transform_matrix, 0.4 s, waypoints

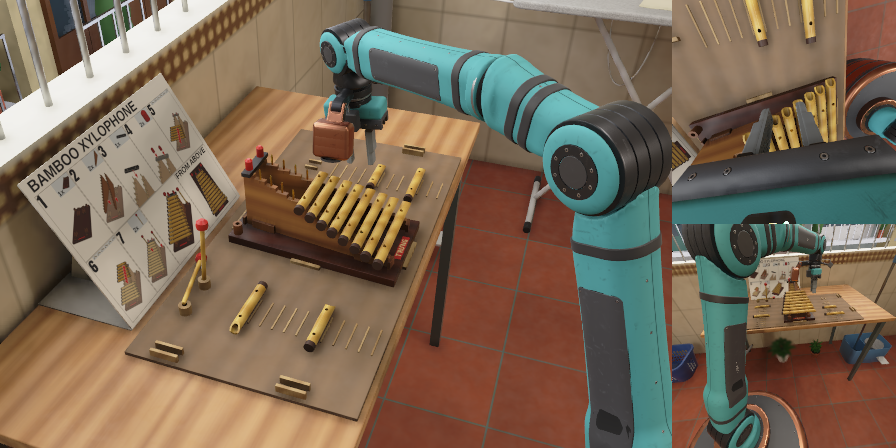R 536 -563 923, -12 3 -99, -97 20 13, 32. Camera 432 609 1646, 10 -79 -60, -99 -13 0
matrix: -0.202 -0.972 -0.123 0.536 -0.979 0.200 0.026 -0.563 -0.001 0.126 -0.992 0.923; gripper: 0.032

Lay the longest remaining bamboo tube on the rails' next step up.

matrix: -0.202 -0.970 -0.133 0.427 -0.979 0.201 0.026 -0.676 0.002 0.135 -0.991 0.848
